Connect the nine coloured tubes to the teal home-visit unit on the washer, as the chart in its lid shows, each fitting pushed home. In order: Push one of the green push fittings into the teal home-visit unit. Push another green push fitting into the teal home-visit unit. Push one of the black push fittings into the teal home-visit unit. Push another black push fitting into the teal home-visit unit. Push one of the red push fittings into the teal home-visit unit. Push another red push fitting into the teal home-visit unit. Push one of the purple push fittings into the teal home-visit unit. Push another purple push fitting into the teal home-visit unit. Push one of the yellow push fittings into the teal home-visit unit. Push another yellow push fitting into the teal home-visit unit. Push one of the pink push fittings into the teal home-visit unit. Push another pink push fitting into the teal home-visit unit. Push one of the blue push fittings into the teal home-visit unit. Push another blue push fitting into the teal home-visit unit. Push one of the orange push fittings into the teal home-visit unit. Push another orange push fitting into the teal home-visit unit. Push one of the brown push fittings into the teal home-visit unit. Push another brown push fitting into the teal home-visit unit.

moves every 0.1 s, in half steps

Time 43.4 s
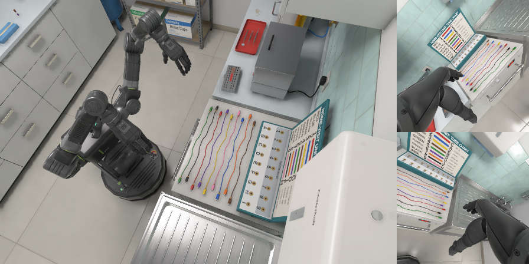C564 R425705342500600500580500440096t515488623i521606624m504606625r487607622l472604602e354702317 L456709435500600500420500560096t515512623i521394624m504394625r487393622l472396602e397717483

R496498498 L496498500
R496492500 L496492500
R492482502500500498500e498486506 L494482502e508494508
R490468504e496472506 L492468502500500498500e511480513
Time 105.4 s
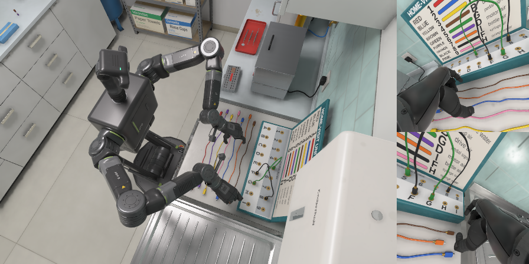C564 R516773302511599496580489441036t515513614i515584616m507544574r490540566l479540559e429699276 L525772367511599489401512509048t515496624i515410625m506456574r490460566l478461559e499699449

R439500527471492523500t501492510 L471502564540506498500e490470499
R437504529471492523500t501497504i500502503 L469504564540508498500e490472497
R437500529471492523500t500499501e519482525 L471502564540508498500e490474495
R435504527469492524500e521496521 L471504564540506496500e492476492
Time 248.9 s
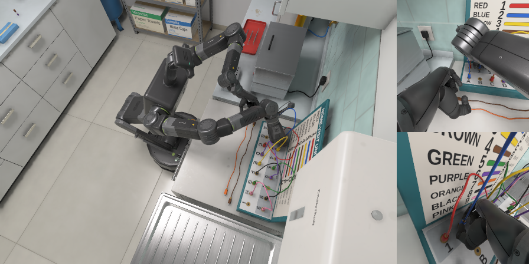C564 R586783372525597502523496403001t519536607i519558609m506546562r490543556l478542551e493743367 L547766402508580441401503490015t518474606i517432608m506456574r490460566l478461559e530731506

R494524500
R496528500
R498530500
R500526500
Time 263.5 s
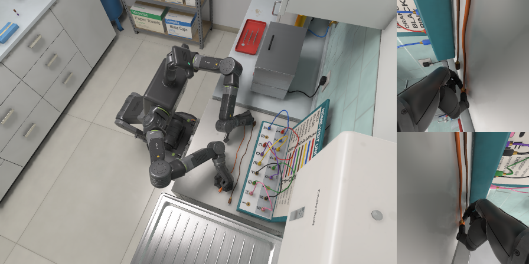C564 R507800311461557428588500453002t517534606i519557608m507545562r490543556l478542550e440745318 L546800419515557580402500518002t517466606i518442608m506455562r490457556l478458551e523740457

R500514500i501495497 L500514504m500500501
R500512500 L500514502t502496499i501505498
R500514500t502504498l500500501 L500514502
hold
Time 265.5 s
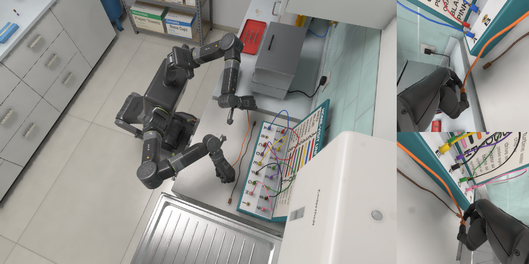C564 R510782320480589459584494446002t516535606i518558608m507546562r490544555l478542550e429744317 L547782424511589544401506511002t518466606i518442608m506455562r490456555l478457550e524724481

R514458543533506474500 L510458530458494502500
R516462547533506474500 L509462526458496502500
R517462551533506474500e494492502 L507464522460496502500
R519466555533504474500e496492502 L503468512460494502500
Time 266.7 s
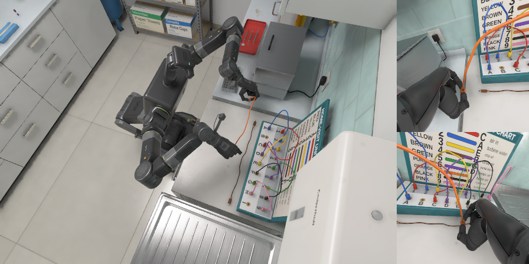C564 R524767356531592525573494432002t516535606i518558608m507546562r490544556l478542550e428744317 L548767422508591460400506495002t517466606i518442608m506455562r490456556l478458551e528731518

R519492557531504476500e502506498 L498494496462494502500
R516496547527504479500 L498496498466496502500
R512498537521502483500 L498498498472498501500
R505496522512502491500 L498498500484498501500
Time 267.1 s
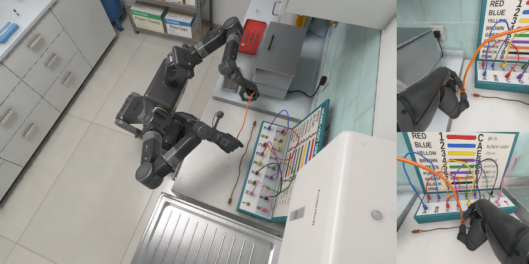C564 R528766366543581540571497430002t516535606i518558608m507546562r490544556l478542550e428745316 L548766421508581442400503491002t517466606i518442608m506455562r490456556l478458551e529736524

hold
R498498502502500500500
hold
hold
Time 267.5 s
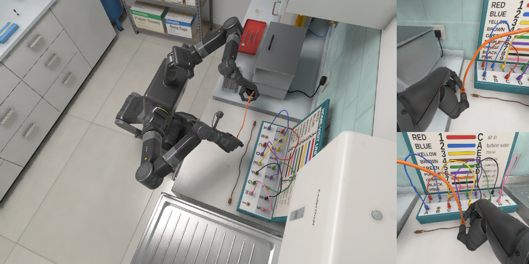C564 R528766366543580541571497430002t516535606i518558608m507546562r490544556l478542550e428746316 L548766421508581441401503490002t517466606i519442608m506455562r490456556l478458551e529737525

hold
B500497500
B500490500
B500480500
B500471500
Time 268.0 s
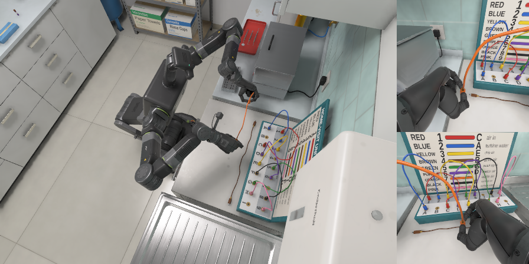C564 R527766363543581540571497430002t516535606i518558608m507546562r490544556l478542550e427746313 L547767418508580441400503490002t517466606i519442608m506455562r490456556l478458551e528737521

R496500492500500498500 B500462500
B500454499
B499448499
B499442499
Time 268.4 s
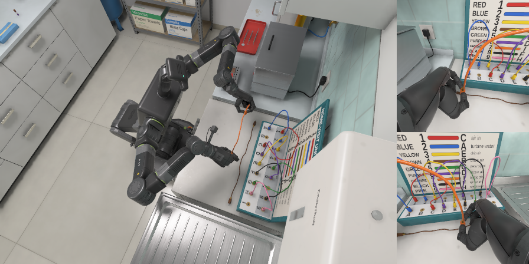C564 R521766345544580540571497429002t516535606i518558608m507546562r490544556l478542550e420746296 L540767400508581441400503491002t517466606i519442608m506455562r490456556l478458551e522737504

B500437500
B500434500
B500431499
B499429499
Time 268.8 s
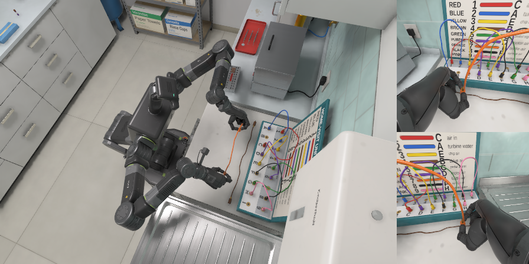C564 R511766320544580540571497429002t516535606i518558608m507546562r490544556l478542550e411746271 L531767375508581441400503491002t517466606i519442608m506455562r490456556l478458551e512737479

B499429499
B499431500
R498496504 B500432499
B500436499
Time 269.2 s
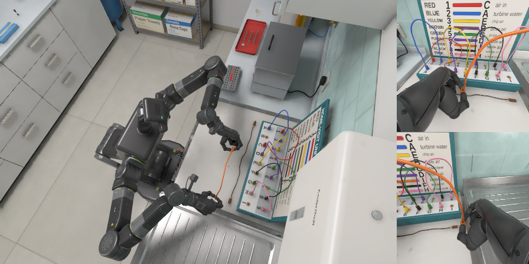C564 R500766293544580540571497429002t516535606i518558608m507546562r490544556l478542550e400746244 L520766348508581441400503491002t517466606i519442608m506455562r490456556l478458551e502737452

B500440499
B500448500
B500454500
B499462500
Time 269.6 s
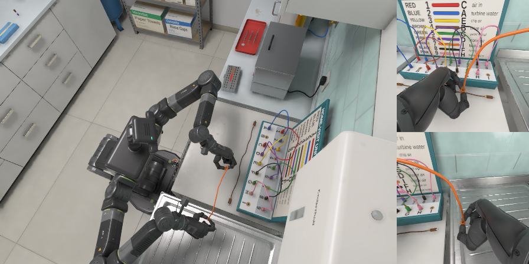C564 R492766272544580540571497429002t516535606i518558608m507546562r490544556l478542550e392746223 L512766326508581442400503491002t517466606i519442608m506455562r490456556l478458551e494737431

Rt501511493i503488492l500500501 B499470500
B500479500
B500488500
Rt501511494i497489494 Lt500489494r500501500
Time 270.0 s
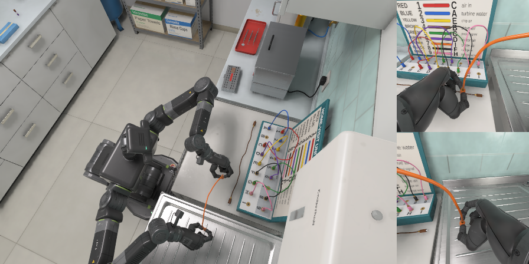C564 R489766263544580540571497429001t515535606i524556608m507546562r490544556l478542551e389746214 L509766317508581442400503491002t517466606i519442608m506455562r490456556l478458551e491737422

hold
hold
Rt503511494i502488492
hold
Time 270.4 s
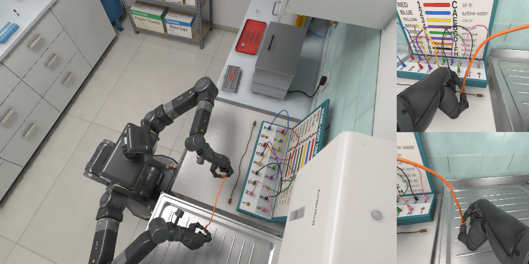C564 R489766263544580540571497429002t515535606i518558609m507546562r490544556l478542551e388746214 L509767318508581441400503491002t517466606i519442608m506455562r490457556l478458551e491737422

hold
hold
hold
hold
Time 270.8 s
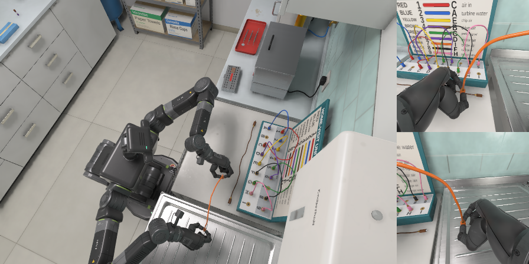C564 R489766263544580540571497429002t516535606i519557608m507546562r490544556l478542551e388746214 L509767318508581441400503491002t517466606i519442608m506455562r490457556l478458551e491737422

hold
hold
hold
R500498504
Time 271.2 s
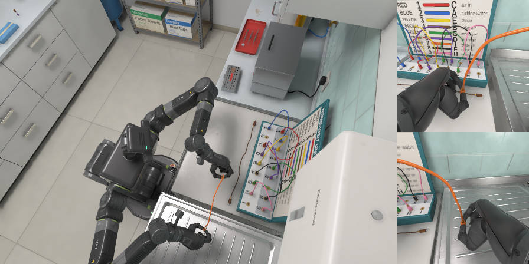C564 R489766263544580540571497429001t516535605i519557608m507546562r490544556l478542551e388746214 L509767318508581441400503491002t517466606i519442608m506455562r490457556l478458551e491737422

R509496514 L504498508
R521494525 L509498516
R536492538 L515496523
R547492550 L519496527
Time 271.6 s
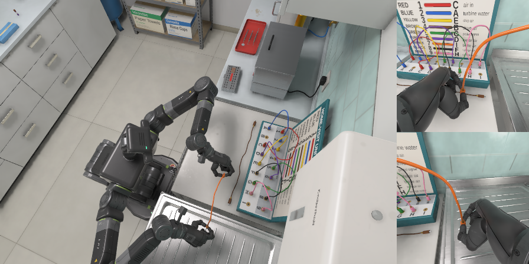C564 R493766267544580540571497429001t516535605i519557608m507546562r490544556l478542551e394743216 L511766320508581441400503491002t517466606i519442608m506455562r490457556l478458551e490738424

R559494557 L526496533
R569496563e584468538 L530496537
R577500564e588470546 L532496538
R583506562t502510495e591478551 L532496538
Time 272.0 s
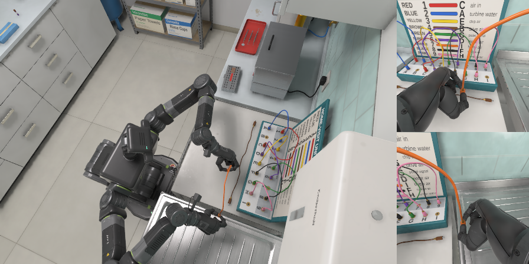C564 R507765279544581540571497429001t516535605i519557608m507546562r490544556l478542551e410737223 L517766327508581441400503491002t517466606i519442608m506455562r490457556l478458551e489741431

R587514556t503513494i503486492r500499500e589488554 L534496538
R589522548t503515492i503484490 L536498536
R586526540t503518490i504482488 L536496532
R580528530500500498500t504520488i505481486 L531498526
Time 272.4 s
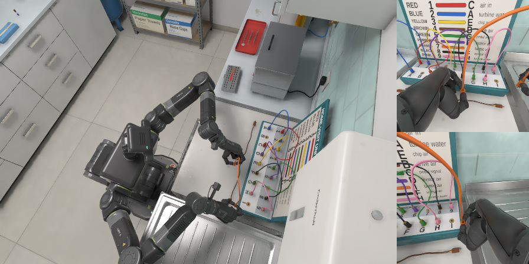C564 R525770289543581540571497429001t516535605i519556608m507546562r490543556l478542551e428736234 L524766334507581441400503491002t517466606i519442608m506455562r490457556l478458551e487745437

R567526519t504522486i504479484 L529498519
R555526511t504523485i505478483 L527500511500498498500e496500506
R540520504 L520500501e500498500
R528514501t504521487i504479485 L512498495
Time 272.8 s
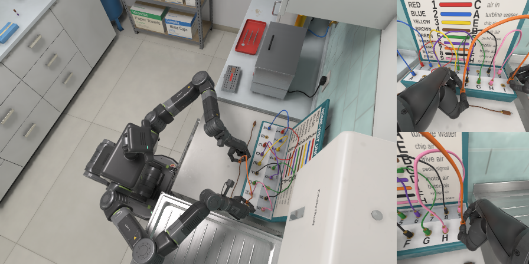C564 R537775293543581540571497430001t516535606i519557608m507546562r490543556l478542551e437739240 L530766337508580441401503490002t517466606i519442608m506455562r490457556l478458551e486746439

R514506499t504518490i504482488r500501499l500500499
R504502500t503513493i503486491m500500499r500501498 L500498498
Rt502511494i502489492r500501499
hold
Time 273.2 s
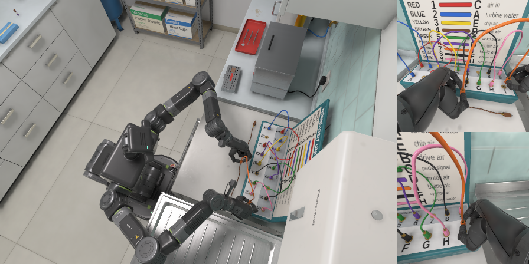C564 R539776293544580540571496429001t516535606i518557608m507546561r490544555l477542550e438740241 L531767337508580441401503490002t517466606i519442608m506455562r490457556l478458551e486746438

Rm500500501l501500501
hold
L498496498
R496498496 L496496496
hold
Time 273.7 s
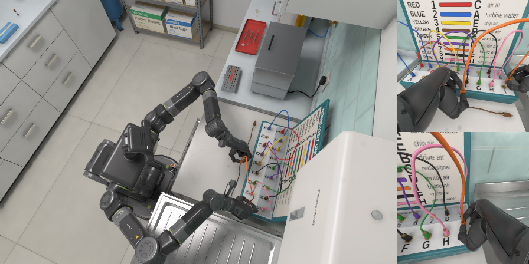C564 R539777293544580540571496429001t516535606i519557608m507546562r490544555l478542551e438740241 L531767336508580441401503490002t517466606i519442608m506455562r490457556l478458551e487746438

L496496496
hold
hold
hold
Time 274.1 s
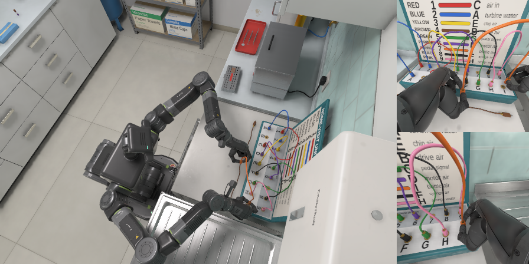C564 R539777292544580540571496429002t516535606i519557608m507546562r490544555l478542551e438741241 L531766336508580441401503490002t517466606i519442608m506455562r490457556l478458551e487746438

R496504500502500498500
R494512500504498496500
R494518498
R496516498502500498500
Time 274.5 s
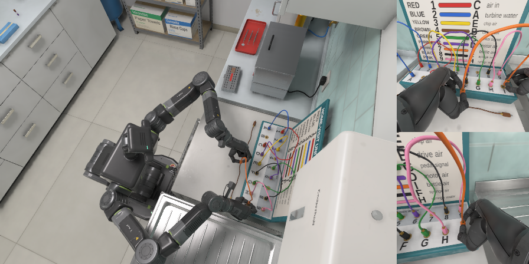C564 R539779292545579542571496430002t516535606i519557608m507546562r490544555l478542551e438742240 L531766336508580441401503490002t517466606i519442608m506455562r490457556l478458551e487746438

R498512498
R498508498
R498508498
R498508500
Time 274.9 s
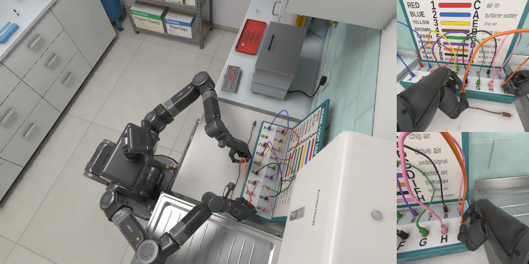C564 R539781292546579542571496430002t516535606i519557608m507546562r490544555l478542551e438743239 L531766336509580441401503490002t517466606i519442608m506455562r490457556l478458551e487746438

R498508500
R498510500t503514493i503485491m500499500r500499500
R498510498t503516491i503483489
R498510498t503519489i504481487
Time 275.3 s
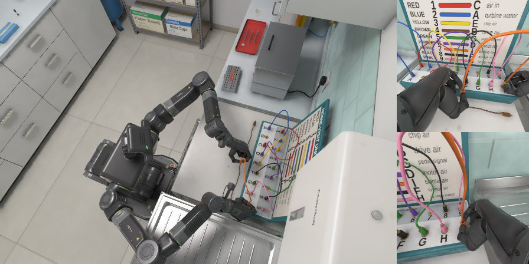C564 R539782292546578542571496430002t516535606i519557608m507545562r490543555l478542551e438744239 L531766336509580441401503490002t517466606i519442608m506455562r490457556l478458551e487746438

R498510500500500502500t503521487i504479485
Rt504523485i505478483
Rt504524484i505477482
hold
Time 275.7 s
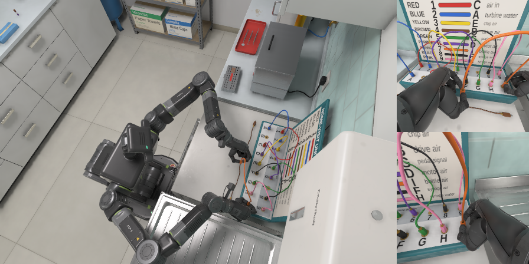C564 R539782292546579542571496430002t516535606i519558608m507545562r490543555l478542551e438744239 L531766336508580441401503490002t517466606i519442608m506455562r490457556l478458551e487746438

hold
hold
R498512500
R498518500
R498522500
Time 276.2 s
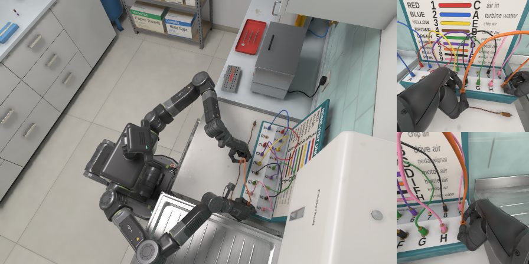C564 R539783292546578542571496430002t516535606i519558608m507545562r490543555l478542551e438744239 L531766336509580441401504490002t517466606i519442608m506455562r490457556l478458551e487746438

R498526500
R500528502
R500528502
R502524504
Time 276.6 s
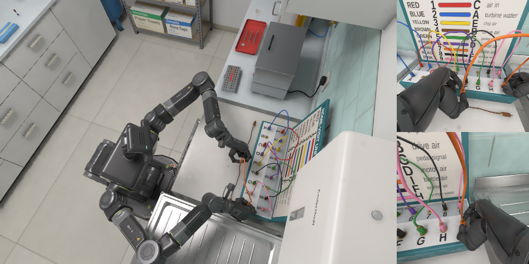C564 R539784292546578542571496430002t517535606i519558608m507545562r490543555l478542551e438745239 L531766336508581441401503490002t517466606i519442608m506455562r490457556l478458551e487746438

hold
hold
hold
R498512500t503519489i504481488 L508500492500496500500
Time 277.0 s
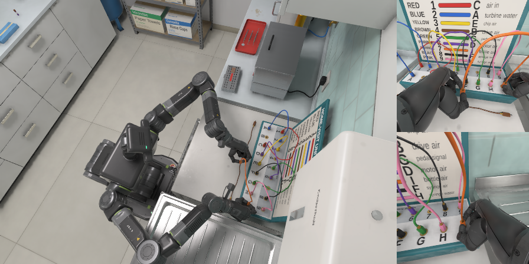C564 R539784292546578542571496430002t517535606i519558608m507545562r490543555l478542551e439745239 L531766336509580441401504490002t517466606i519442608m506455562r490457556l478458551e487746438

R496506498t501507497i501493497e500496502 L517500481500490500500
R496502498t500499500i500501500e498492502 L525502471500480500500
Rt500498500 L530502464500472500500
R496500500t500498500i500502500 L532504460500468500500t501488494i503513492
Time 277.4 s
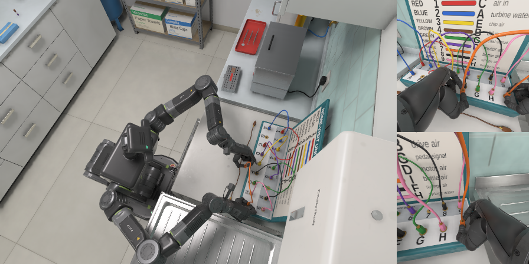C564 R539785292545579542571497430004t518533606i519559608m507545562r490543555l478542551e438744239 L537767330517580443403503476002t517466606i518442608m506455562r490457556l478458551e490743430

R496496502t500497500i500502500 L534504460500464498500t501489494i503512492
R496492502t500496500i500503500 L534506462500462498500
R494490500t500498500 L536508464500462500500t501487494i503513492
R490486495t500501500i500503500m500500501r500499501l500499501 L538510464500464500500t501488494i503512492
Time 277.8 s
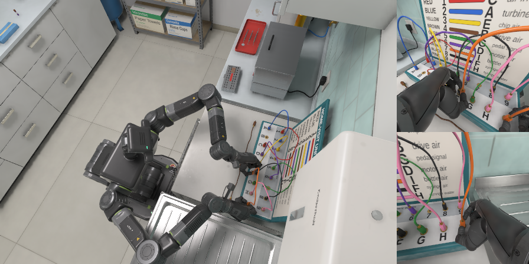C564 R538784292545579542571497430009t518530606i519562608m507545562r490543556l478542551e438744239 L545769323531580449413503452002t516466606i518443608m506455562r490457556l478458551e495740414

R481480489t500501500i499502500m500499505r500498504l500498503 L544512460500466498500t501489494i503512493e512492411
R471474485i499501500m500499506l501498505 L552516455500474498500t502488493i503513492e510500413
R459470484m500500506r500499507l501499503 L556518455500484500500t503487493i503512493e510508421
R445468487m500500506r500499505l501498503 L554522461t503485492i503514492
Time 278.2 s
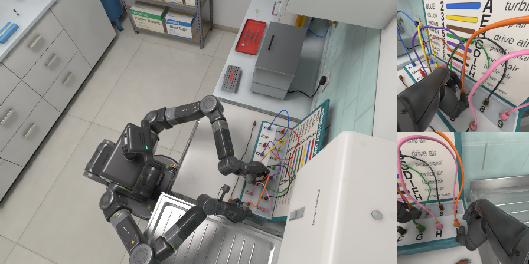C564 R532779289545579542571497429008t518531606i518563608m507544569r490541562l479540555e433741236 L557773314538581455421503438002t517466606i518443608m506455562r490457556l478458551e497740398

R434464493498500502500t500497501i500503500m500500505r500500504l501498503 L547518470500498498500t503482490i503516490
R426462500t499495501i499504500m500499503r500500502 L535514478t503480488i504518488
R426466504496500502500m500500502r500500502 L525510487t504478486i505520486
R436468501t500498500i500502500l500501501 L514506493t503480488i503519488
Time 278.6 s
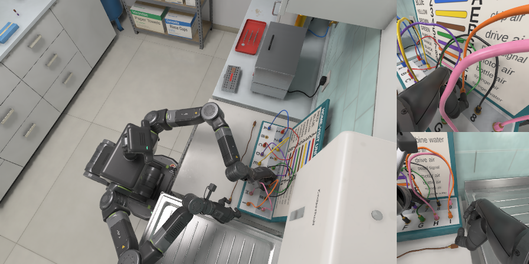C564 R518772289545580540571496429014t517526607i517567608m507543574r490540565l479538558e424738230 L564776310539580455422504438002t517465607i518443608m506455562r490457556l478458551e498743390

R452470498 L506502498t503484491i503515491r499499499
R472470491l500501501 Lt502487493i502512493
R487476489 Li502513493
R498482492500500502500l500500501
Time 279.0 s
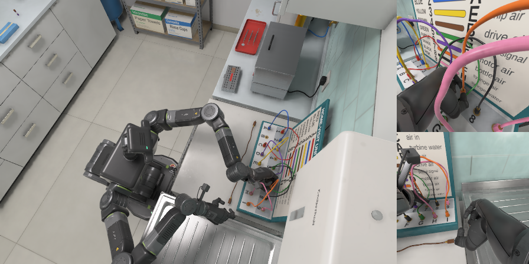C564 R513767287545580540571496429015t517526607i517568608m507544574r490540566l479539559e419736228 L564776309539580455422504438001t517466607i520443609m506455562r489456555l478458551e498744390

hold
hold
hold
hold
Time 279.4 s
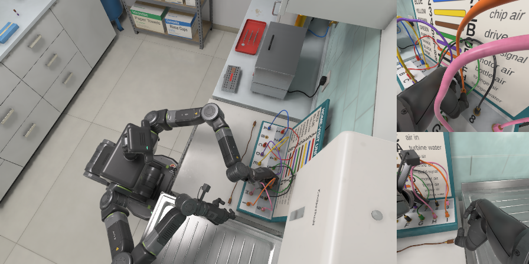C564 R513766287544580540571497429015t517526607i517568608m507544574r490540566l479539560e419735228 L564776309539580455422504438001t517466607i522443609m506455562r489456555l478458551e498744390

hold
L498498502
R500500504e500492504 L498498504
Re502494504
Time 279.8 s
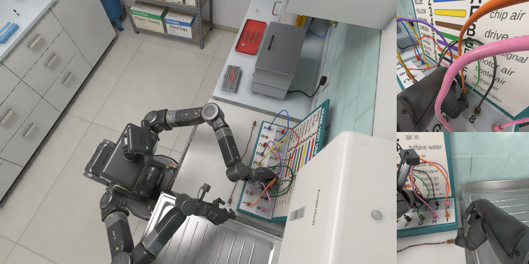C564 R513767287544580540571497429015t517526607i517568608m507544574r490540566l479539560e419735228 L564776310539580455422504438001t517466607i522443609m506455562r489456555l478458551e498744390

hold
hold
hold
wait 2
L500508502
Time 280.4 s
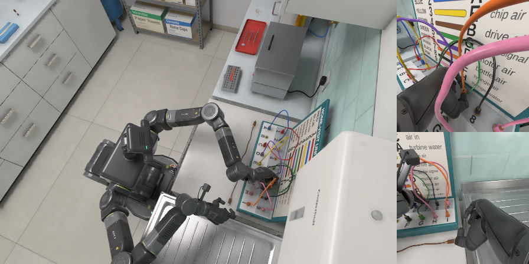C564 R513767287544580540571497429015t517526607i517568608m507544574r490540566l479539560e419734229 L564776310539580455422504438001t517466607i522443609m506455562r489456555l478458551e498744390

L500520504
L500526504
L500522502t502485492i500514491
L500516502t502482490i500516489r500500501
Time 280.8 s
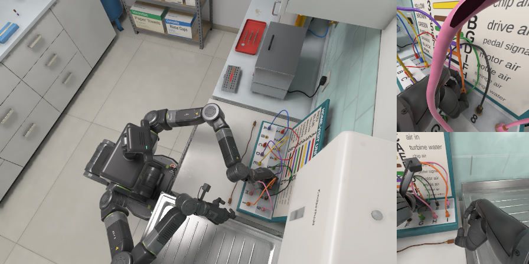C564 R513767287544580540571497429015t517526607i517568608m507544574r490540566l479539560e419734229 L565780310539580455421504438001t517466607i520443609m506455562r489456555l478458551e498746390

L498512502t503480488i502518487
L498510500t504478486i504521485
L498512500t505475484i505522483
L498514500t505473481i505524480
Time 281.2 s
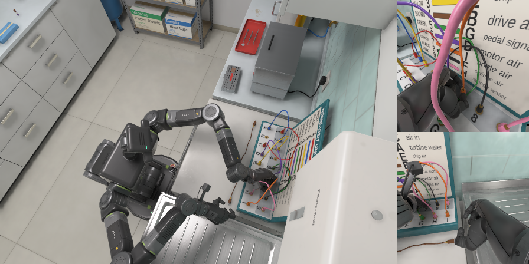C564 R513767287544580540571497429015t517526607i517568608m507544574r490540566l479539560e419734229 L564782310539581455421504439002t516466607i519443609m506455562r490456556l478458551e499747391

L500516502
L500516502
L500516502r500500499
hold
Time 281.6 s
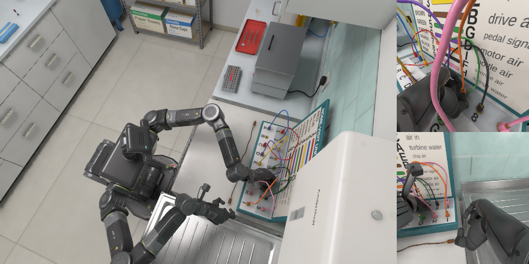C564 R513767287544580540571497429015t517526607i517568608m507544574r490540566l479539560e419734229 L564782310539580455421504439002t517466607i519443609m506455562r490457556l478458551e499747391

hold
hold
L500512502508498508500
L502512502521498515500
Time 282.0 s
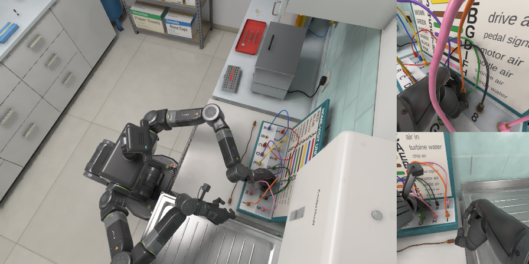C564 R513767287544580540571497429015t517526607i517568608m507544574r490540566l479539560e419734229 L564783310537582457421504439002t517466607i519443609m506455562r490457556l478458551e499747390

L502512500527498521500
L500510500527498521500
L500510502527498523500e487496439
L498510504527500521500e487500441
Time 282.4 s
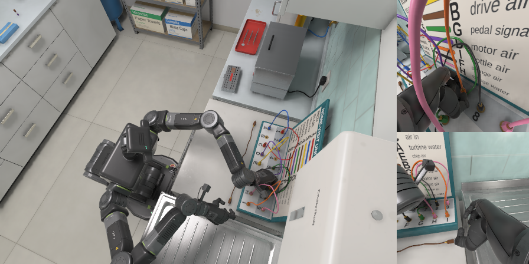C564 R513767287544580540571497429015t517526607i517568608m507544574r490540566l479539560e419735229 L564783310525593473421503439002t518466607i519443609m506455562r490457556l478458551e497746379

L498514504519500515500e490506460
L496520504e499510482
L496526506e502510500
L498530504
